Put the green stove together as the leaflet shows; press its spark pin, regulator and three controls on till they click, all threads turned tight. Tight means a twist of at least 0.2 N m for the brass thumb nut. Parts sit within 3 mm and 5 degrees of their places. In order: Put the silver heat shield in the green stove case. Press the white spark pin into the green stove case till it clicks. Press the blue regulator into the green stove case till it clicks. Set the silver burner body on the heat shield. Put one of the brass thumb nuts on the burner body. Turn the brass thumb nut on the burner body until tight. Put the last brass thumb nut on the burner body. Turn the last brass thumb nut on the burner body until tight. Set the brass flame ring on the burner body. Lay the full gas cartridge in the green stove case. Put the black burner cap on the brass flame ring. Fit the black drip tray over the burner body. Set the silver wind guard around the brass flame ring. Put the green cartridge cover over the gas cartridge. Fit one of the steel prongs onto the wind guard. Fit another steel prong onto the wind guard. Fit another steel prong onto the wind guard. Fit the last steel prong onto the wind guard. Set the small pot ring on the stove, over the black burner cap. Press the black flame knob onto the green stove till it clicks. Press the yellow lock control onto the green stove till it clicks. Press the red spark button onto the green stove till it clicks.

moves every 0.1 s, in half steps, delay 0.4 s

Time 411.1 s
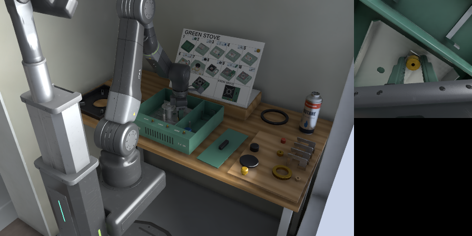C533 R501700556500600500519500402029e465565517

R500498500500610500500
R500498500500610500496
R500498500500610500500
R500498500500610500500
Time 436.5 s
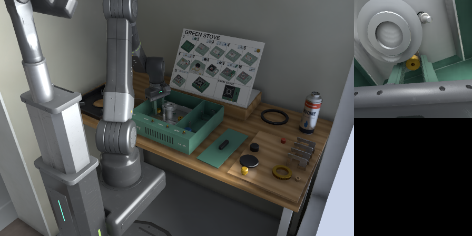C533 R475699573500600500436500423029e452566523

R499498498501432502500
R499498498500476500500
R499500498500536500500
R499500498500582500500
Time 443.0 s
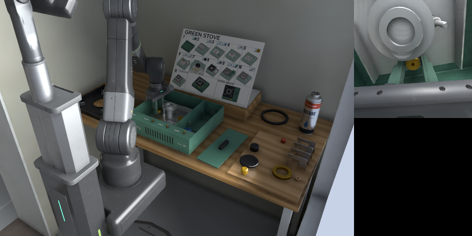C533 R475699573500600500453500412029e452566523

R500498500501476502500
R501498497500536500500
R501498497500584500500
R499500498500604500500
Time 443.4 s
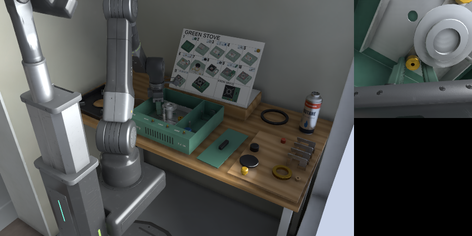C533 R475699573500600500519500402029e452566523

R499500498500608500500
R499500498500610500496
R499498498500610500500
R499498498500610500500
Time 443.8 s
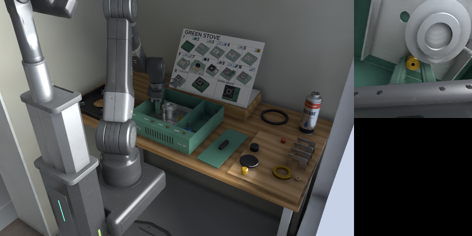C533 R475699573500600500473500404024e452566523

R499498498500602500510
R499498498500568500505
R499498498500524500500
R499498498500466500500
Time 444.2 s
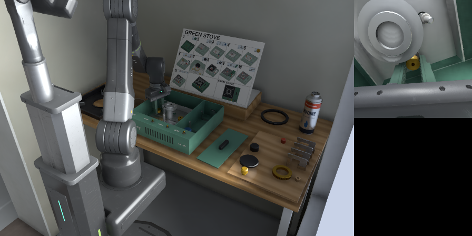C533 R475699573500600500412500453024e452566523

R499498498500418500500
R502500499500394500500
R502500499500390500500
R501500497500390500500
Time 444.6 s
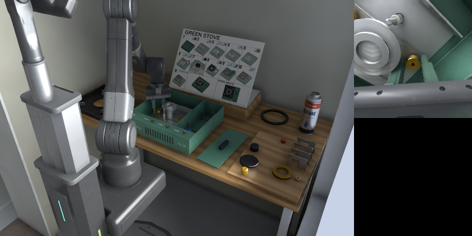C533 R475699573500600500404500471034e452566523

R499498498500390500500
R499498498500392500500
R500498500500398500492
R501500497500432500500
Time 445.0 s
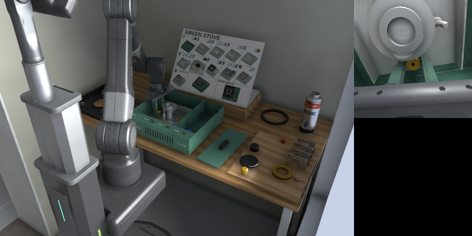C533 R475699573500600500453500412029e452566523

R501500497501476502500
R501500497501534502500
R499500498500582500500
R501500497500606500496
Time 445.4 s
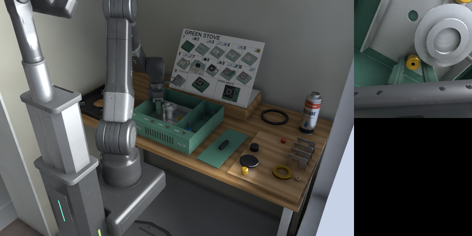C533 R475699573500600500519500402025e452566523

R501500497500610500500
R501500497500610500500
R501500497500610500500
R501498497500610500500
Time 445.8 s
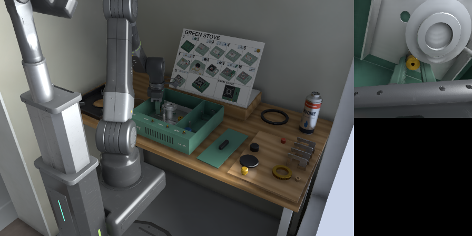C533 R475699573500600500473500404024e452566523

R501498497500602500510
R501498497500568500505
R499498498500524500500
R499498498500466500500
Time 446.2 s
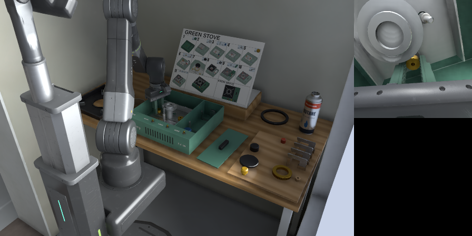C533 R475699573500600500412500453024e452566523

R500500500500418500500
R502500499500394500500
R501498497500390500500
R499498498500390500500
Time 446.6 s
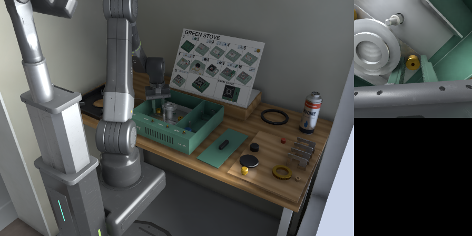C533 R475699573500600500404500471029e452566523

R499498498500390500500
R500500500500390500500
R501500497500398500492
R501500497500432500500
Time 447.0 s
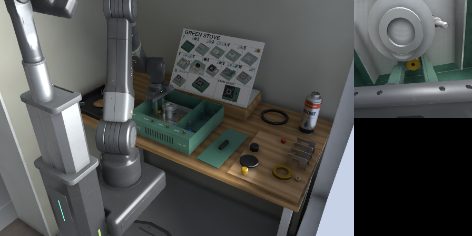C533 R475699573500600500453500412029e452566523

R499498498500470500500
R500498500500490500500
hold
hold
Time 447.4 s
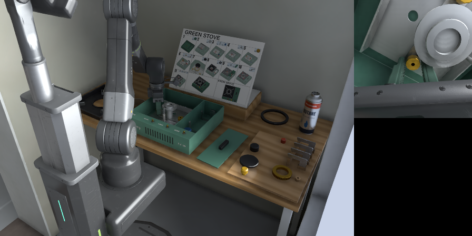C533 R475700572500600500519500402029e452566523

R499498498500502500496
hold
hold
R499498498500544500500
R499498498500588500500
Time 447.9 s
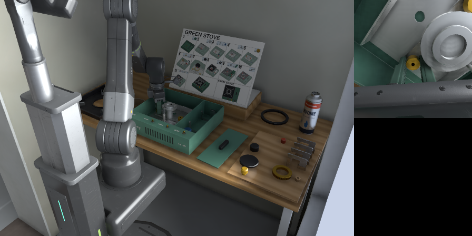C533 R475700573500600500524500403024e452566523

R499498498500608500500
R499498498500610500500
R499498498500610500500
R499498498500608500500
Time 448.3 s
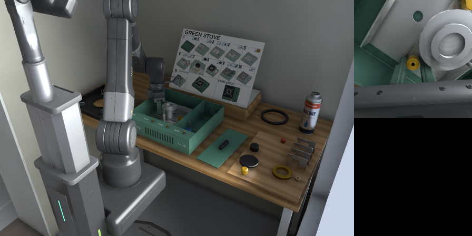C533 R475700573500600500502500400024e452566523

R499498498500608500500
R499498498500604500510
R499498498500570500505
R499498498500524500500
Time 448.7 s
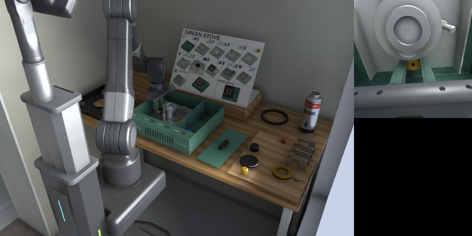C533 R475700573500600500430500429024e452566523

R499498498500464500500
R499498498500416500500
R502498499500394500500
R502500499500392500500
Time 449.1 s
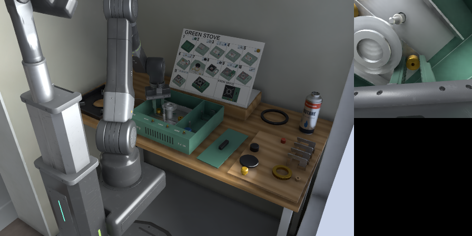C533 R475700573500600500402500481024e452566523

R501500497500392500500
R499500498500390500500
R499498498500390500500
R499498498500398500492
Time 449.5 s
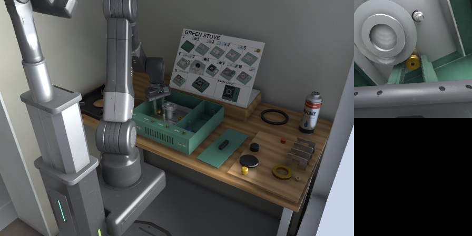C533 R475699573500600500429500430029e452566523

R501498497500432500500
R502500499500476500500
R502500499500536500500
R499500498500582500500
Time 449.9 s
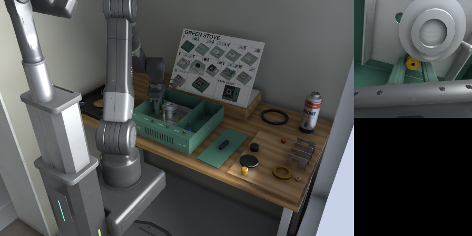C533 R475699573500600500501500400029e452566523

R499500498500604500500
R499500498500610500496
R499500498500610500500
R499500498500610500500
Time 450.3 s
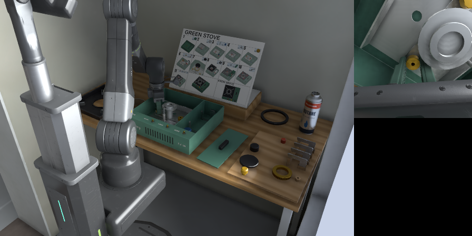C533 R475699573500600500502500400024e452566523

R501500497500610500500
R501500497500602500510
R499500498500568500505
R499500498500524500500
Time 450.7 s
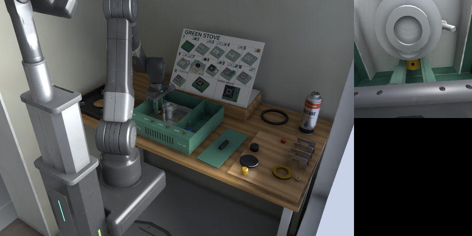C533 R475699573500600500430500429024e452566523

R499500498500466500500
R499500498500418500500
R502498499500394500500
R502498499500390500500
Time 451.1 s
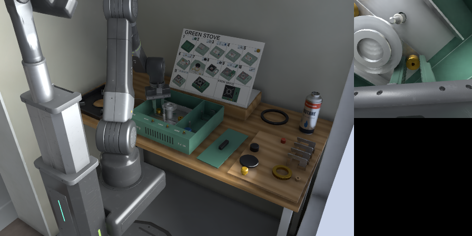C533 R475700573500600500402500481024e452566523

R500498500501390502500
R499498498501390502500
R501498497500392500500
R501498497500398500492
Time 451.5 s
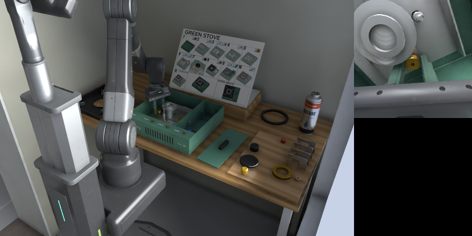C533 R475700573500600500429500430029e452566524

R499500498500430500500
R500500500500476500500
R499500498500536500500
R499500498500584500500
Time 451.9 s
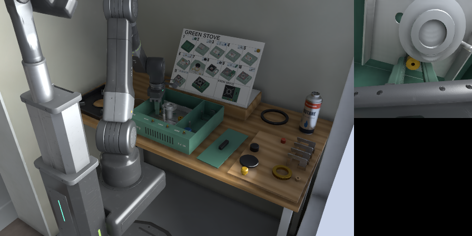C533 R475699573500600500500500400029e452566523

R499500498500606500500
R499500498500610500496
R501500497500610500500
R501500497500608500500
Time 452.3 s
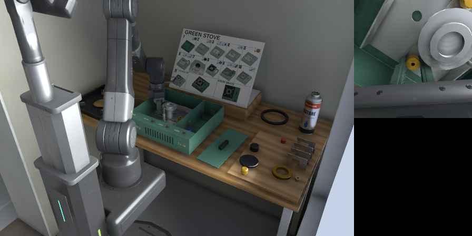C533 R475700573500600500502500400024e452566523

R501500497500608500500
R499500498500602500510
R499500498500570500505
R499500498500524500500
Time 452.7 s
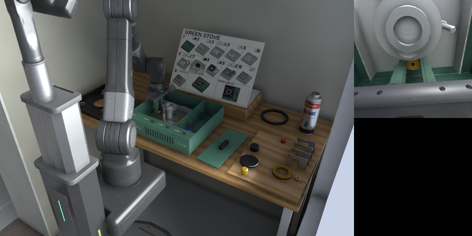C533 R475700573500600500429500429024e452566523

R499498498500464500500
R499498498500418500500
R502498499500396500500
R502500499500390500500
